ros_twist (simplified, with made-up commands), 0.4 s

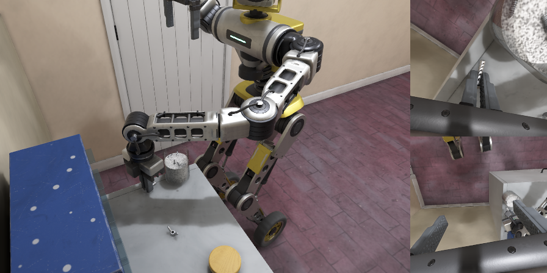R 341 17 378, 0 0 -100, 0 100 0, 110. L 568 149 16, 0 0 -100, -22 98 0, 7. Camera 786 701 654, -48 -62 -63, -79 61 0

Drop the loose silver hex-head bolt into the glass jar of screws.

right_twist: {linear: {x: 0.000, y: 0.000, z: 0.000}, angular: {x: 0.00, y: 0.00, z: 0.00}}
right_gripper: {position: 0.110}
left_twist: {linear: {x: 0.000, y: 0.000, z: 0.053}, angular: {x: 0.00, y: 0.00, z: 0.07}}
left_gripper: {position: 0.000}
